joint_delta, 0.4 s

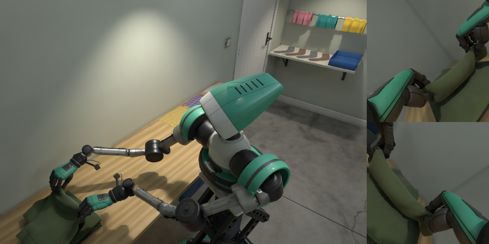R joints 38 28 9 63 68 -52 -67, 679 -404 964, 55 6 -83, 72 47 51, 2, tips 21 36 124, 22 54 127, 5 51 125, -12 47 122, -27 49 109. L joints 70 -14 -93 56 -11 -67 96, 607 -206 962, 64 -4 -77, -77 5 -64, 2, tips 14 -45 123, 24 -62 126, 3 -62 126, -12 -56 121, -27 -87 110. Torso joints 304. Base. Camera 627 620 1924, -44 -71 -56, -85 52 1

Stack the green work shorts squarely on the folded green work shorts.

R471496526505534500477498t500539479i496472486m500489494r499501500l500500500 L484492491497485492512499t506467479i497521491m501512495l500501500 B500500500
